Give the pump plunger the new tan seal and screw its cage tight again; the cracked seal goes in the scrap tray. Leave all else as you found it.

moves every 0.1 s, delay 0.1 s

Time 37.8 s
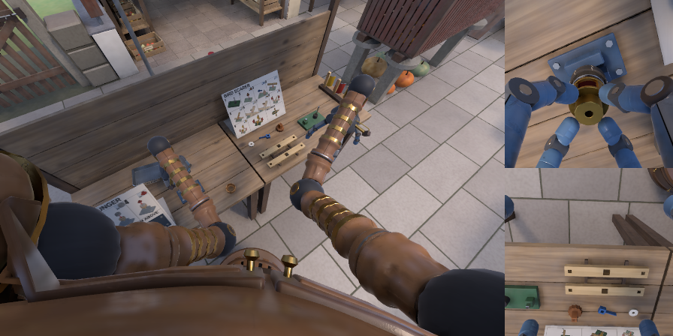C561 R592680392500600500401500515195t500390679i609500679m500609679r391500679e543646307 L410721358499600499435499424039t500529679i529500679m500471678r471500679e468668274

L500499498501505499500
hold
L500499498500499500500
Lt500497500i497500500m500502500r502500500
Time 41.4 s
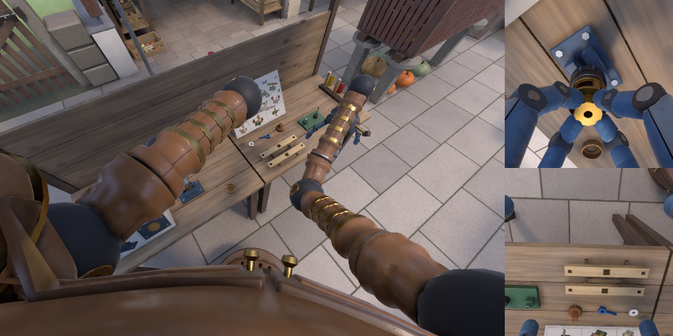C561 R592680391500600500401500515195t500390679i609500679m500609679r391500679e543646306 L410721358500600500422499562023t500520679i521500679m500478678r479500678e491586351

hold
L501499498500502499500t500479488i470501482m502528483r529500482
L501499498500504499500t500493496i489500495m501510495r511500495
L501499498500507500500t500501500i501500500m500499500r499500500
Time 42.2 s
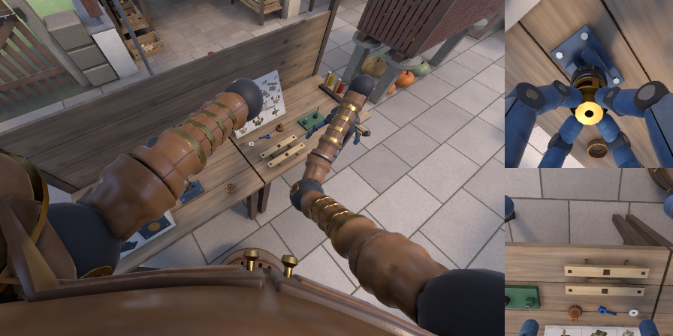C561 R592680392500600500401500515195t500390679i609500679m500609679r391500679e543646306 L410721358500600500444500583029t500524679i524499679m499475677r476501679e495592347

L501499499500554499500t500506500i507501500m500494501r494499500
L500499499500554499500t500505500r494499501
L499500499501552500500t500502500i502500501m500499501r498500501
L500500499501543500500m500501501
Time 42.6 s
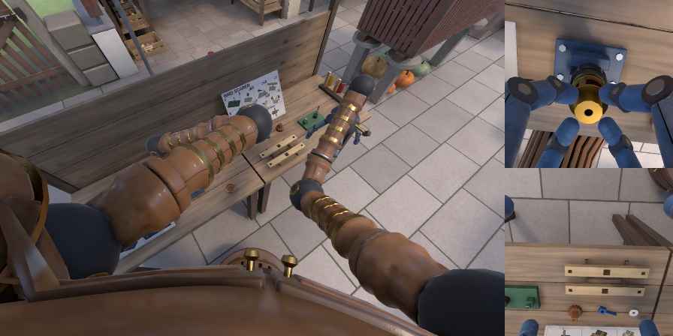C561 R592680392500600500401500515195t500390679i609500679m500609679r391500679e543646306 L409720358500600499523501597041t500530679i530500679m500470678r470500679e502606337

L500500499500531500500t500499500i499500500r501500500
L500500499500516500500
hold
L499499499501500499500
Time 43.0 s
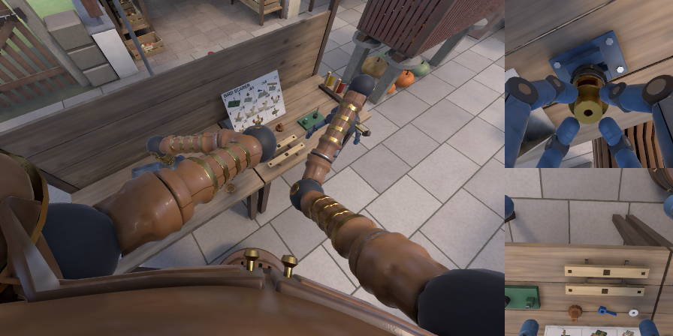C561 R592680392500600500401500515195t500390679i609500679m500609679r391500679e543646306 L410720358500600499559501581039t500529679i530500679m500471679r470500679e503612332

hold
L500499499500500500500
hold
Lt500498500i497500500m500503500r503500500
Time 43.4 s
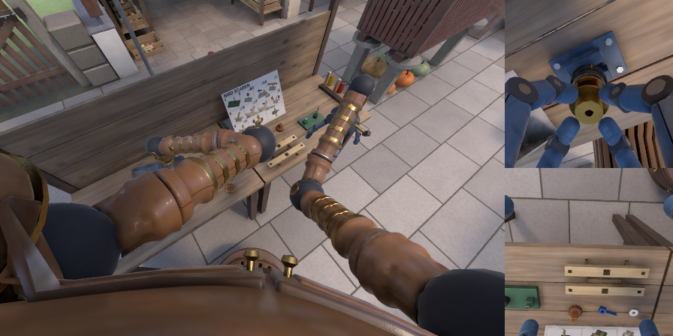C561 R592680392500600500401500515195t500390679i609500679m500609679r391500679e543646306 L410720358500600500559500581039t500529679i530500679m500471679r470500679e503612332

L500500498500498500500t500496500i495500500m500505500r505500500
L500500498500497500500t500495500i495500500m500505500r505500500
L500499499500497500500t500495500i495500500m500506500r505500500
L500499499500496500500t500495500i495500500m500506500r505500500
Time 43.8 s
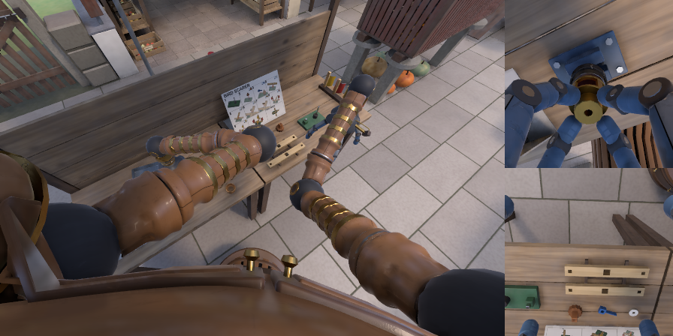C561 R592680392500600500401500515195t500390679i609500679m500609679r391500679e543646306 L410721358500600500556500583030t500525679i525500679m500475679r475500679e503612333

L501499499500493500500t500501500i500500499m500501499r505500500
L501500499500488500500t500495497i491500495m500509495r508500496
L500500499500474500500t500484491i476500486m500524486r521500487
L500499499501461500500t500475485i463500476m499537476r533501477
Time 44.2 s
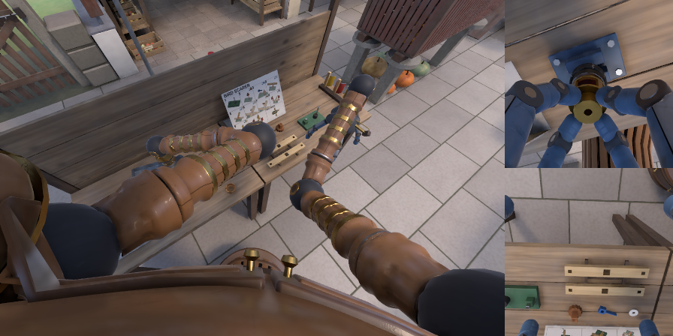C561 R592680392500600500401500515195t500390679i609500679m500609679r391500679e543646306 L410721358500600499542500591027t500523679i525500679m501477679r478500679e502607336

L500499499500455500500t500473483i461499473m499539473r536500474
L500498499500452500500i462500474e486467524
L500498499500452500500m502537474
L501498499500452500500
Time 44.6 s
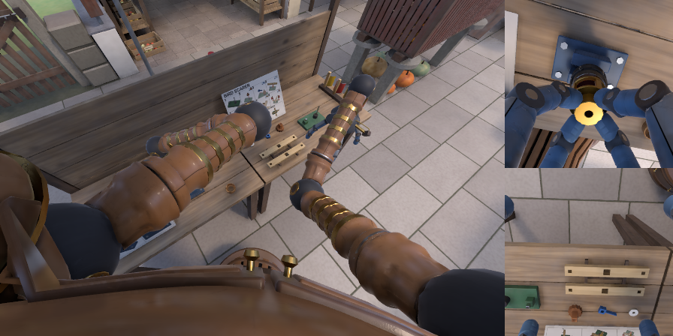C561 R592680392500600500401500515195t500390679i609500679m500609679r391500679e543646306 L410721358500600500473500596024t500522678i522499678m498479678r479501678e496594346

L501498499499452500500i464502475
L500498499499454500500
L500498499500461500500
L500498499500470500500t500475484i464503475m504537474r536497474
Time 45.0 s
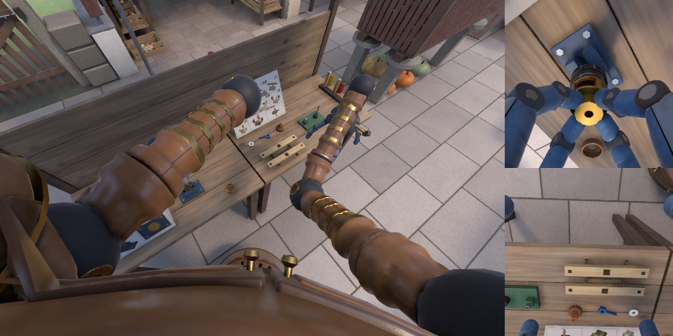C561 R592680392500600500401500515195t500390679i609500679m500609679r391500679e543646306 L410721358500600500417500555024t500522678i522499678m498479678r479501678e489583353

L501497499500480500500
L501496498500489500500
L501496498500495500500
hold
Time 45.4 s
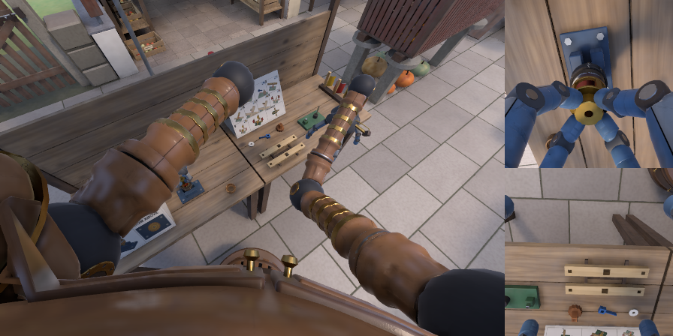C561 R592680392500600500401500515195t500390679i609500679m500609679r391500679e543646306 L410720358500600500405500531024t500522678i522499678m498479678r479501678e487579354

hold
hold
L500493499
L500485499500501500500
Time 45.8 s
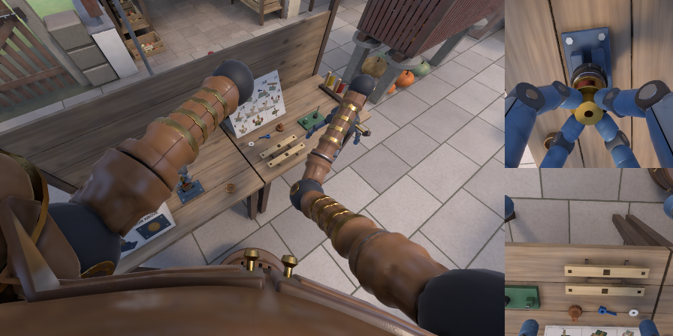C561 R592680392500600500401500515195t500390679i609500679m500609679r391500679e543646306 L410719358500600500405500530024t500522678i522499678m498479678r479501678e487578354

L501477500500504500500i464504475m505537474r536496474
L502474503500508500500
L505483513500514500500
L508496523499519500500e506500497
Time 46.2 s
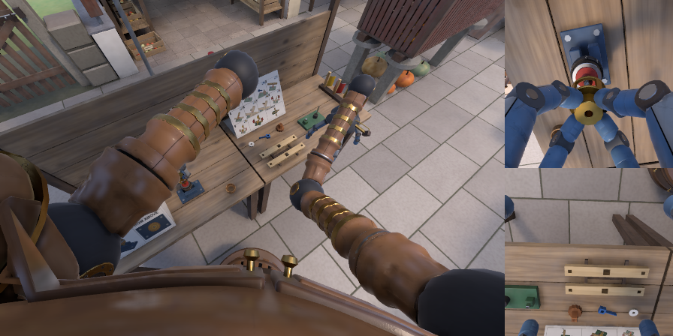C561 R592680392500600500401500515195t500390679i609500679m500609679r391500679e543646306 L411710361500600501409500542024t500522678i522500678m499478678r479501678e490573354

L510508532499522500500e503510497
L511517538500522500500e501517497
L512524539501522500500
L512526539501522500500
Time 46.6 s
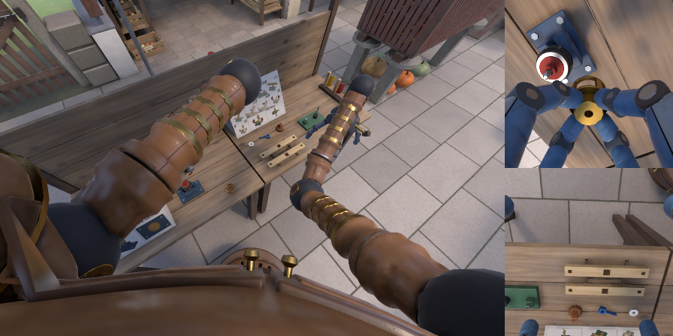C561 R592680392500600500401500515195t500390679i609500679m500609679r391500679e543646306 L415718377500600499429501570024t500522678i522500678m499478678r479501678e491580352

L511527536501522500500
L511527534501522500500
L510528530501522500500e488529497
L508529525502522500500e485528498
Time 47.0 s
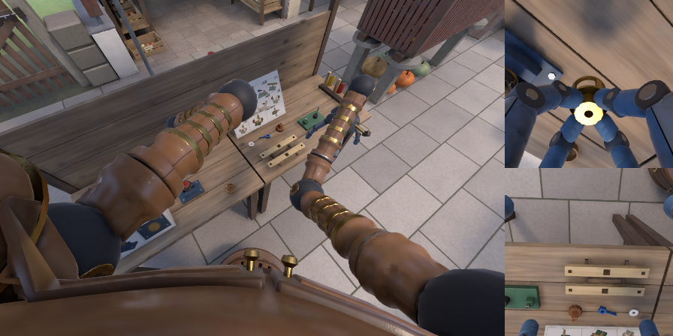C561 R592680391500600500401500515195t500390679i609500679m500609679r391500679e543646306 L420730393500600498457502590024t500522678i522500678m499478678r479501678e487593350

L505531517502519500500e484529497
L503531509501515500500e485529495
L502527503502509500500e486526496
L501522500502503500500e489520496
